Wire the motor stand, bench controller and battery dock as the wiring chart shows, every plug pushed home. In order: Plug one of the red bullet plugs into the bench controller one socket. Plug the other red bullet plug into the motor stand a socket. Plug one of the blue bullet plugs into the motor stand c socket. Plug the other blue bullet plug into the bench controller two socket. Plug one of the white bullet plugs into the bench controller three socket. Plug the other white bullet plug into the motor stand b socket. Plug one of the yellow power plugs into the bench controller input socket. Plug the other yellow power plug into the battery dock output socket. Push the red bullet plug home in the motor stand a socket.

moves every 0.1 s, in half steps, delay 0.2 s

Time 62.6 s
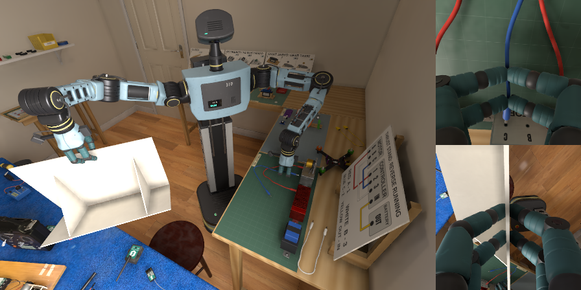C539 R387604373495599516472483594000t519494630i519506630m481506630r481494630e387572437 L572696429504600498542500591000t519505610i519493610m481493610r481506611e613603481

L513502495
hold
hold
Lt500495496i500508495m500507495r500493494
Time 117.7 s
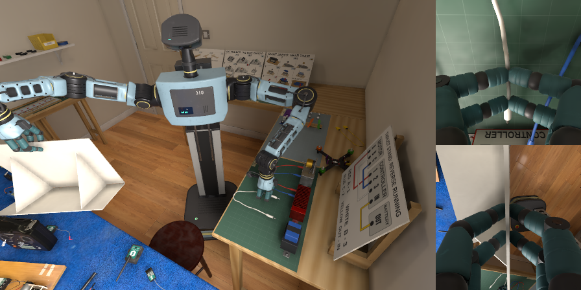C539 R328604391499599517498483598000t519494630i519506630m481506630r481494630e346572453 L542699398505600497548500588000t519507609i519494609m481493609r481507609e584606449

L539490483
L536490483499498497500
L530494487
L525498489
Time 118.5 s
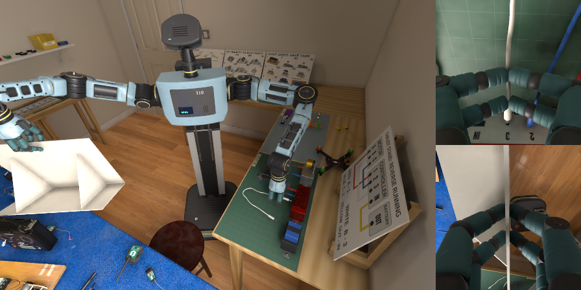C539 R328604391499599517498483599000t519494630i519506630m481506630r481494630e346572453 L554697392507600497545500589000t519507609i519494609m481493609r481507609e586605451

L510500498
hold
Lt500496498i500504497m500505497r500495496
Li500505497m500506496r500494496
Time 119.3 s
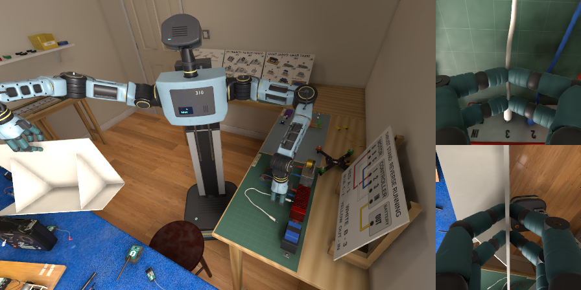C539 R328604391499599517498483599000t519494630i519506630m481506630r481494630e346572453 L555698392507600496545500589000t519506609i519494609m481493609r481507609e585605451

L519500493m500512490
L519500493
L521500492
L521500492
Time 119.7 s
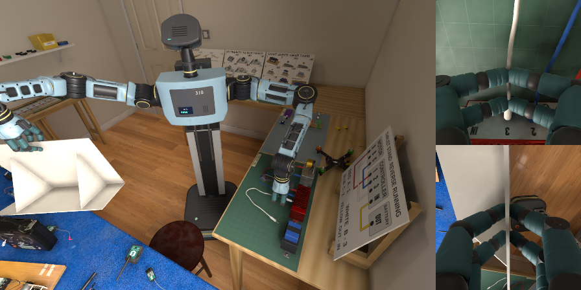C539 R328604391500599517498483599000t519494630i519506630m481506630r481494630e346572453 L556697391507600496546500589000t519506608i519494608m481494608r481506609e586605452

hold
hold
hold
L510500498
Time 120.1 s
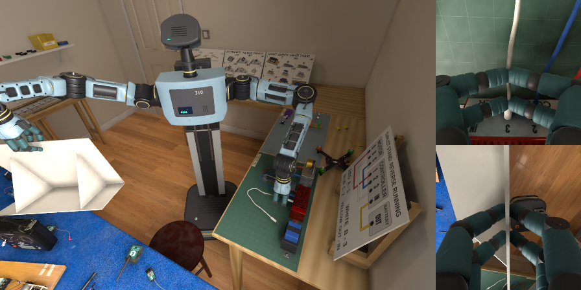C539 R328604391500599517498483599000t519494630i519506630m481506630r481494630e346572453 L558697390507600496546500589000t519506608i519494608m481494608r481506609e586605452

L506500501
L501500503
L498500504
hold
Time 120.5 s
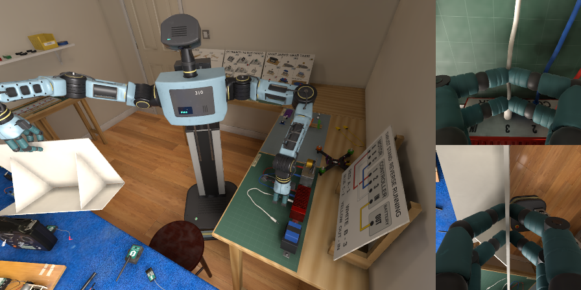C539 R328604391499599517498483599000t519494630i519506630m481506630r481494630e346572453 L557697390507600496546500589000t519506608i519494608m481494608r481506609e586605452

L500500504
hold
Lt500493495i500510493m500511492r500489492
Lt500496497i500506496m500507495r500493495
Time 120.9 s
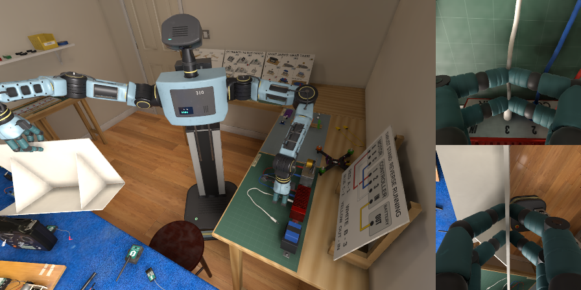C539 R328604391499599517498483598000t519494630i519506630m481506630r481494630e346572453 L557698391507600496545500589000t519506608i519494608m481494608r481506609e586605452

Lt500497498i500505497m500506496r500494496
hold
hold
L500500504
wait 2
Lt500495497i500507496m500507495r500493495
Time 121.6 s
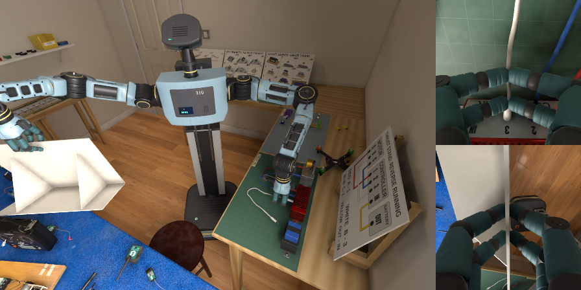C539 R328604391499599517498483598000t519494630i519506630m481506630r481494630e346572453 L557698391507600496545500589000t519506609i519494608m481493609r481507609e586605452

Lt500494496i500508494m500509494r500491493
Lt500494495i500509493m500510492r500490492
Lt500495496i500507494m500508494r500492493
Lt500501498i500500497m500501497r500499496
Lt500508500i500493500m500493500r500507499
Lt500510500i500490501m500490500r500510500
Lt500510501i500490502m500490501r500510501
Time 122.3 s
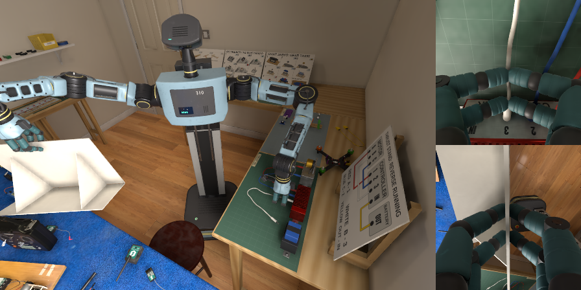C539 R328604391499599517498483598000t519494630i519506630m481506630r481494630e346572453 L557698391507600496545500589000t519507608i519493608m481493608r481507608e586605452

Lt500505501i500491502m500494501r500506501
Lt500501501r500502501
Lm500501500
Li500497500m500501500
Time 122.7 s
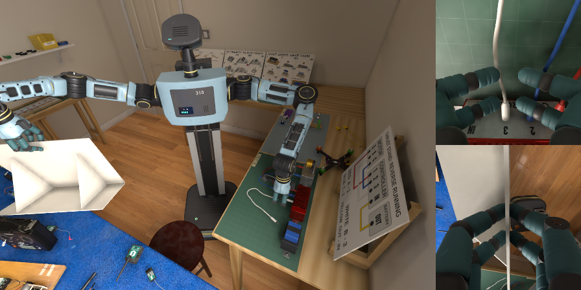C539 R329604391499599517498483599000t519494630i519506630m481506630r481494630e346572453 L557698391507600496545500589017t519517609i519483609m481483609r481517609e586605452

hold
L494486504i500499500
L489466506
L479452503499504502500i500500501
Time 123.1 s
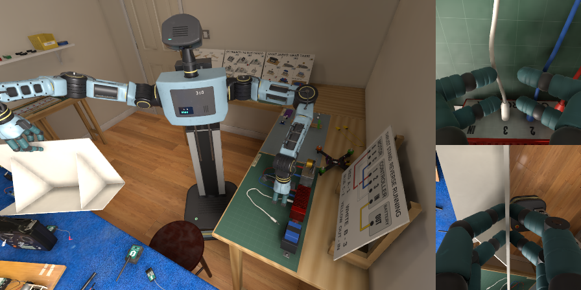C539 R329604391499599517498483598000t519494630i519506630m481506630r481494630e346572453 L557698391507600496545500589018t519516609i519481609m481484609r481517610e586605452

L471452496501510503500i500502501
L460468477503522503500i500502500e486488467
L448492454505536504500i500502500e468492435
L441510440506544505500
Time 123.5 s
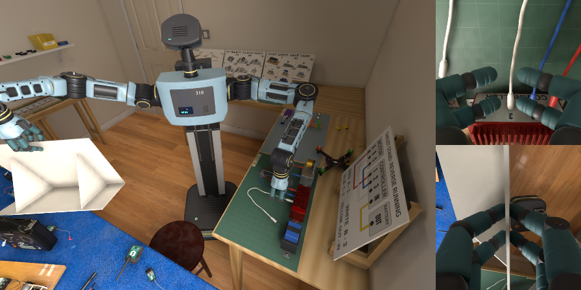C539 R328604391499599517498483599000t519494630i519506630m481506630r481494630e346572453 L552690390505600496550500586017t519516609i519482610m481484609r481516610e586603452

L442516439506546507500
L451514449504540506500
L460510462502530505500
L473506477501520503500
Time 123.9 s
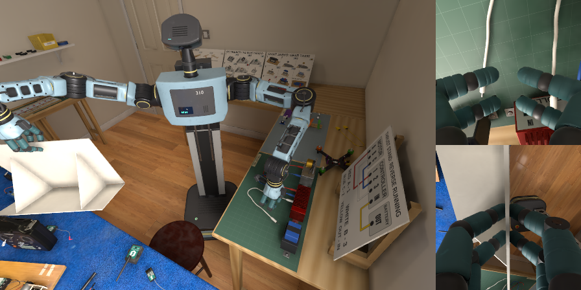C539 R328604391499599517498483598000t519494630i519506630m481506630r481494630e346572453 L542692379502600500571499570016t519516609i519483609m481484609r481516610e578604439

hold
L497500497499504502500
L502500501
hold
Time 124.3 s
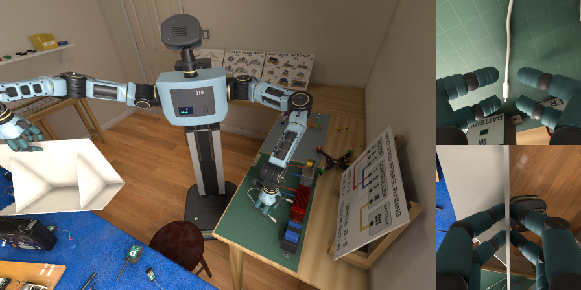C539 R328604391499599517498483599000t519494630i519506630m481506630r481494630e346572453 L539693376500600500577499563016t519516609i519483609m481484609r481516610e575605435

hold
L502522501500502500500
L501542498500504500500
L501550498500506500500
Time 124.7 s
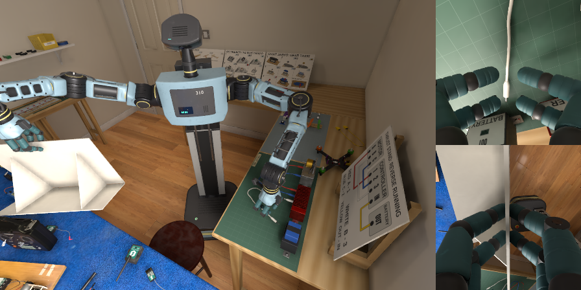C539 R328604391499599517498483599000t519494630i519506630m481506630r481494630e346572453 L539693376500600500578500563016t519516609i519483609m481484609r481516610e575605435

L502542501
L501536503
L503532503
L502520501
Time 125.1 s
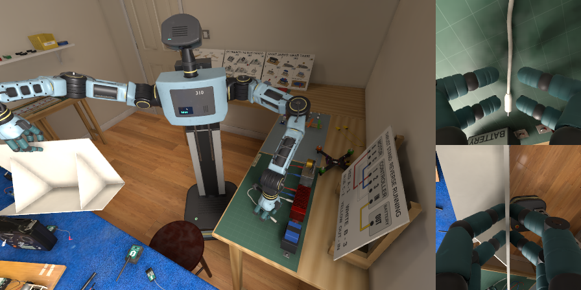C539 R328604391499599517498483598000t519494630i519506630m481506630r481494630e346572453 L539701375500600501579500561016t519516609i519483609m481484609r481516610e573608433

L501510503
hold
Rt499528482m501459460r501540466 Lm500499500
hold
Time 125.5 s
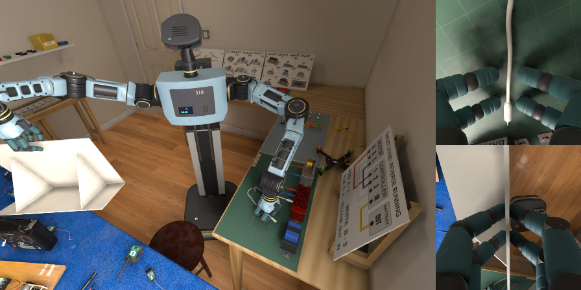C539 R328604391499599517498483599000t519494630i519506630m481506630r481494630e346572453 L539704375500600500579500561016t519516609i519484609m481484609r481516609e572610433

Lt500495500i500505500m500505500r500495500
Lm500505500
Lt500495500
Lt500495501i500505501m500504501r500496501
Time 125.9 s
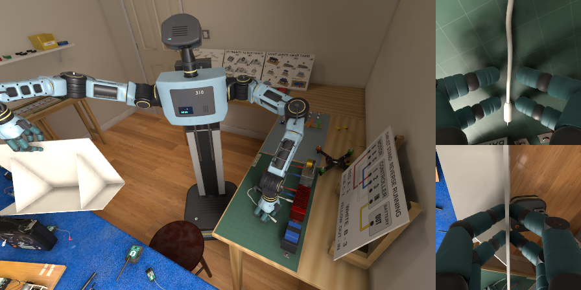C539 R328604391499599517498483599000t518494630i519506630m481506630r481494630e346572453 L539704376500600500579500561012t519514609i519486609m481486609r481514609e572610433

Lt500496501i500504501m500504501r500496501
Lt500496501i500504501m500504501r500496501
Lt500495500i500505500m500505500r500495500
Lt500495500m500505500r500495500
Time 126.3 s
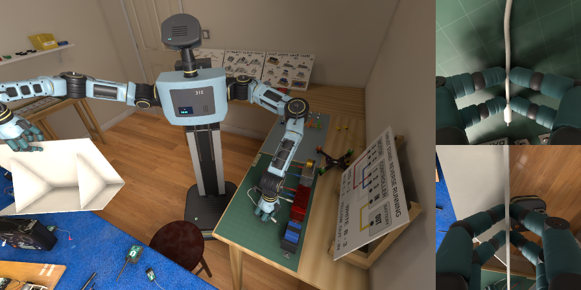C539 R328604391499599517498483599000t518494630i519506630m481506630r481494630e346572453 L539704376500600500579500561001t519508609i519491609m481491609r481509609e572610433

Lt500500499i500500499m500505500r500495500
Lm500506499r500494499
Lt500497498i500503498m500503498r500497498
Lt500494497i500507496m500506495r500494495
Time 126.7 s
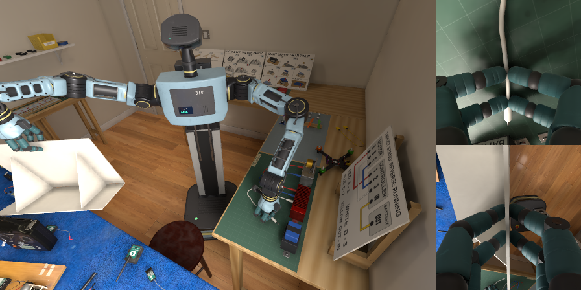C539 R328604391499599517498483599000t518494630i519506630m481506630r481494630e346572453 L539704375500600500579500561001t519508610i519490610m481493610r481507610e572610433

L504506502500500500500t500493496i500510494m500509493r500491493
Lt500493495i500510493m500509493r500491493
Lr500491493
hold
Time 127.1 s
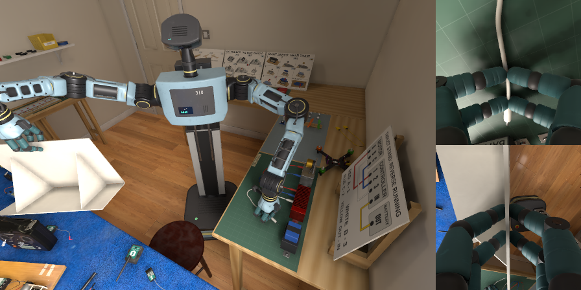C539 R328604391499599517498483599000t518494630i519506630m481506630r481494630e346572453 L539704375500600500579500561000t519506609i519491609m481493609r481507609e572610433

hold
L504488502
L502470501
L502454501500498500500t500494496i500508494m500508494r500492494
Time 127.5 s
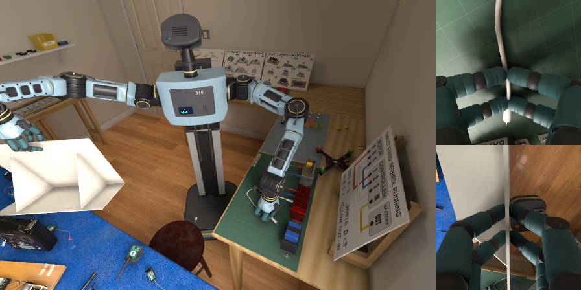C539 R328604391499599517498483599000t518494630i519506630m481506630r481494630e346572453 L539704376500600500579500561000t519506609i519491609m481494609r481507609e573610433

L498444504500496500500t500496498i500506497m500505497r500495497e510472507
L498428504500492500500t500496497i500507496m500506496r500494496e513466510
L497414503500488500500t500495496i500508495m500507495r500493495e513464510
L496408500500486500500t500494496m500508494r500492494e511466509
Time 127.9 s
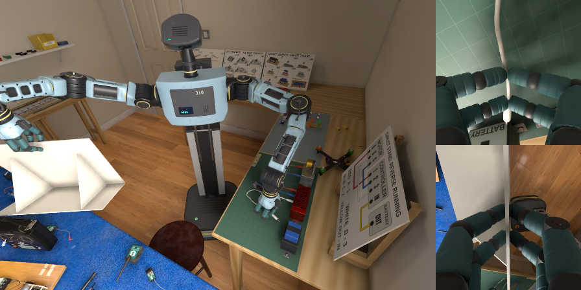C539 R328604391499599517498483598000t518494630i519506630m481506630r481494630e346572453 L539696375500600500578500562000t519506609i519491609m481493609r481507609e574607434

L496410500502486501500t500494495i500509493m500509493r500491493
L497424501502488501500i500510493
L497440501502490501500
L499464502
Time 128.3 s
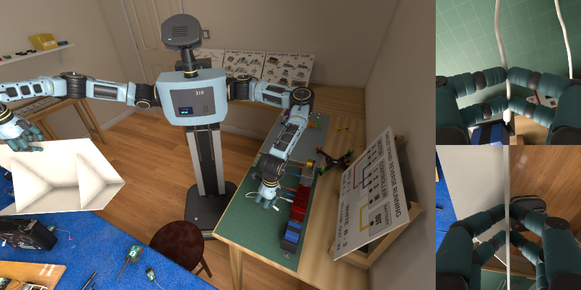C539 R328604391499599517498483598000t518494630i519506630m481506630r481494630e346573453 L538680375500600499573500568000t519506609i519491609m481494609r481507609e577601437

Lt500494496i500508494m500508494r500492494
Lt500496497i500506496m500505496r500495496
Lt500497498i500505497m500504497r500496497
hold
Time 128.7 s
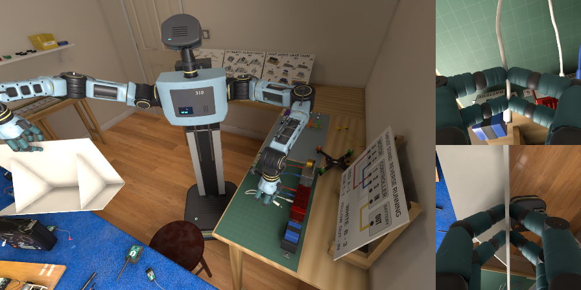C539 R328604391499599517498483598000t518494630i519506630m481506630r481494630e346572453 L537674375500600500571500571000t519506609i519491609m481494609r481507609e578599438

hold
L512476521500498500500
L522450543498494499500
L533428563498492499500
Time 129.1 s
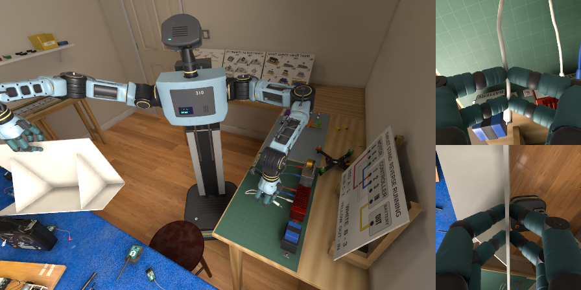C539 R328604391499599517498483598000t518494630i519506630m481506630r481494630e346573453 L537674376500600500571500571000t519506609i519491609m481493609r481507609e578598438

L536420576498490499500t500496497i500506496m500505496r500494496
L541426584501490498500t500495497i500507496m500506496
L544438592501490498500t500495496i500508495m500507495r500493495
L547460600501490498500t500494496i500508494m500508494r500492494
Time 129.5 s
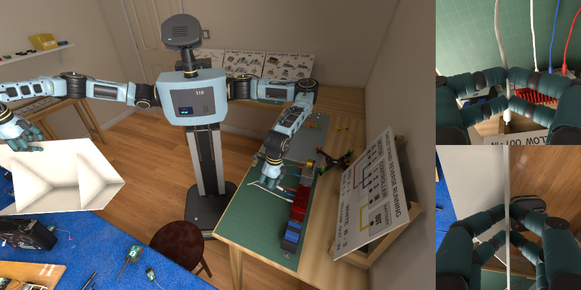C539 R328604391500599517498483598000t518494630i519506630m481506630r481494630e346573453 L543661388501600498567501575000t519506609i519491609m481493609r481507609e586596452

L550480606501488498500t500494495i500509493m500509493r500491493
L551504609501488498500i500510493
L551522609503490499500
L546538607503490499500e498538624
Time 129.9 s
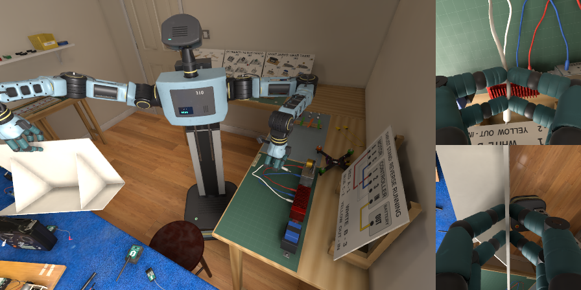C539 R328604391500599517498483598000t518494630i519506630m481506630r481494630e346572453 L551656406502600497562501579000t519506609i519491609m481494609r481507609e591600472

L542550605502490496500e488534622
L535564597501490498500e479526614
L531576591501490498500e472516604
L525584584501490498500e470508590
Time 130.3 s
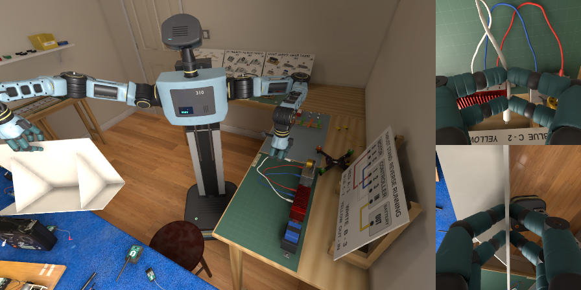C539 R328604391499599517498483598000t518494630i519506630m481506630r481494630e346572453 L559664424503600497557501582000t519506609i519492609m481494609r481507609e590606495

L522590578501490498500e472498575
L515596568501490498500e480492554
L509596557499490497500e487494529
L507590543499492497500e502482501
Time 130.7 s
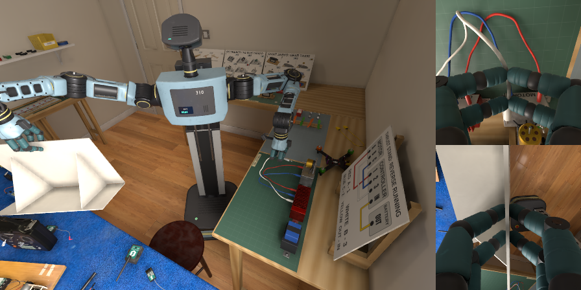C539 R328604391499599517498483599000t518494630i519506630m481506630r481494630e346572453 L562678436504600497552500585000t519506609i519492609m481494609r481507609e585607507

L508580526499494497500e515476476
L513566510e523472455
L515554500500498500500e521480448
L512532497
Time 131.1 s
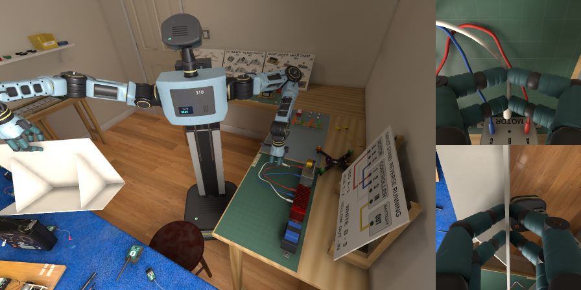C539 R328604391499599517498483599000t518494630i519506630m481506630r481494630e347572453 L563694443506600497548500588000t519506609i519492609m481494609r481507609e585604508

L507514499
hold
Lt500496497i500506495m500506495r500494495
Lt500496498i500505497m500505497r500495497
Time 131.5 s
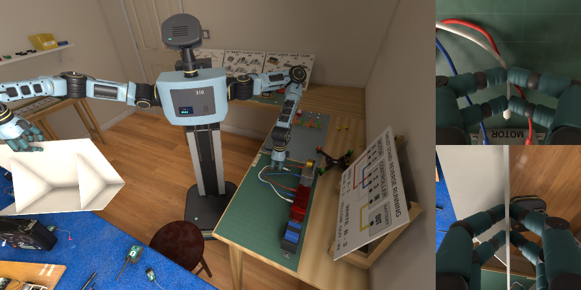C539 R329604391499599517498483598000t518494630i519506630m481506630r481494630e346572453 L565699442505600497548500588000t519506609i519492609m481494609r481507609e588601502

hold
hold
L502500501r500495496
Lm500506496
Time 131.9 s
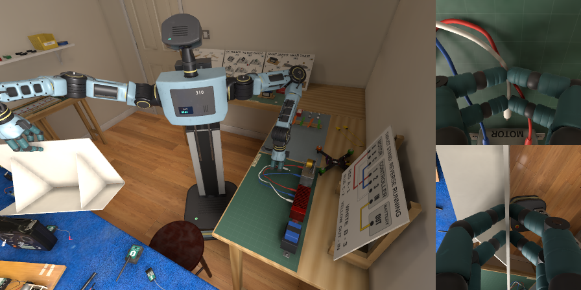C539 R328604391499599517498483598000t518494630i519506630m481506630r481494630e346572453 L565699442505600497548500588000t519506609i519492609m481493609r481507609e588601502

L500500500i500506496r500494496
Lt500496497
hold
L502500501
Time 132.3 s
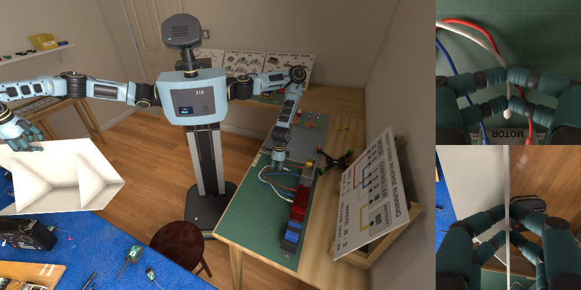C539 R328604391499599517498483599000t518494630i519506630m481506630r481494630e346572453 L565699442505600497548500588000t519506609i519492609m481493609r481507609e588601501

Rt501528481r500540465
hold
hold
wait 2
L501500503
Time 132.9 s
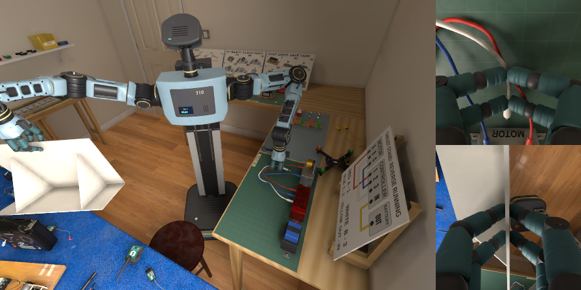C539 R328604391499599517498483599000t519494630i519506630m481506630r481494630e346572453 L565699442505600497548500588000t519506609i519492609m481493609r481507609e588602501

hold
hold
hold
hold
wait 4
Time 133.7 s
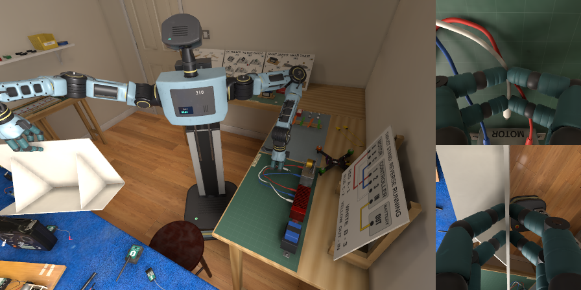C539 R328604391499599517498483599000t519494630i519506630m481506630r481494630e346572453 L565699442505600497548500588000t519506609i519492609m481493609r481507609e588602501

hold
hold
hold
hold
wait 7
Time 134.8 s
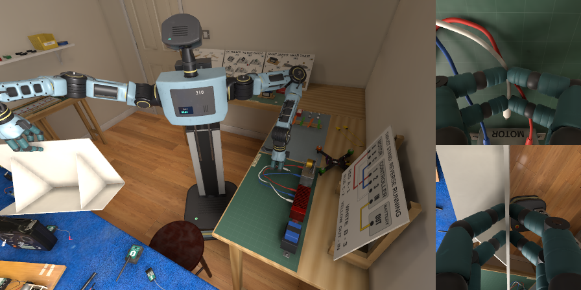C539 R328604391499599517498483599000t519494630i519506630m481506630r481494630e346572453 L565699442505600497548500588000t519506609i519492609m481494609r481507609e588602501

hold
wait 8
L513498495495498496500
L526494487493494490500e504490491
L535492481492492488500
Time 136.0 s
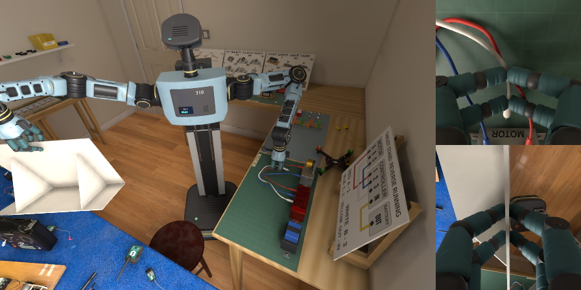C539 R328604391499599517498483599000t519494630i519506630m481506630r481494630e346572453 L565699442505600497548500588000t519506609i519492609m481494609r481507609e588602501

L538492480493494486500
L535492481493494486500
L534494483492494488500
L528496486495496491500
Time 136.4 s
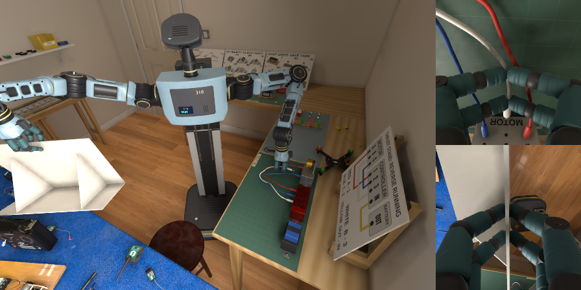C539 R328604391499599517498483599000t519494630i519506630m481506630r481494630e346572453 L570698439512599494544500590000t519506609i519492609m481494609r481507609e588600500

L523498488
L517502492
L516504494498500499500
L515504496
